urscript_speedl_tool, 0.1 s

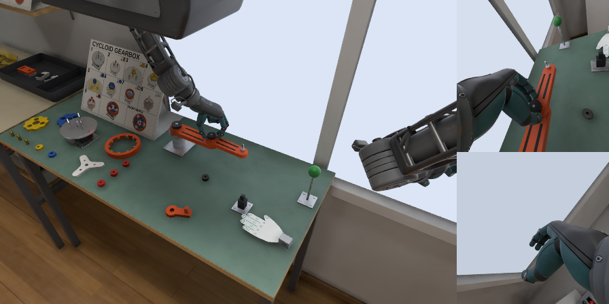R 437 453 459, 53 82 21, 76 -57 32, 55, tips 15 12 124, 24 82 125, 6 81 125, -10 41 66. L -55 634 817, 0 100 -1, -99 0 -14, 33, tips 15 -22 124, 23 -70 125, 6 -70 125, -10 -40 64. Base. Camera 1555, 0 66 75, 100 0 0

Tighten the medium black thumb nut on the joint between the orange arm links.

speedl(in_tool([0.000, 0.000, 0.000, 0.00, 0.00, 0.00]), a=5) # right
rq_move(111) # right
set_thumb([0.000, 0.000, 0.000]) # right
set_index([0.000, 0.000, 0.000]) # right
set_middle([0.000, 0.000, 0.000]) # right
set_ring([0.000, 0.000, 0.000]) # right
speedl(in_tool([-0.004, 0.000, 0.002, 0.01, -0.02, -1.98]), a=5) # left
rq_move(169) # left
set_thumb([0.000, 0.000, 0.000]) # left
set_index([0.000, 0.000, 0.000]) # left
set_middle([0.000, 0.000, 0.000]) # left
set_ring([0.000, 0.000, 0.000]) # left
set_base([0.000, 0.000, 0.00])
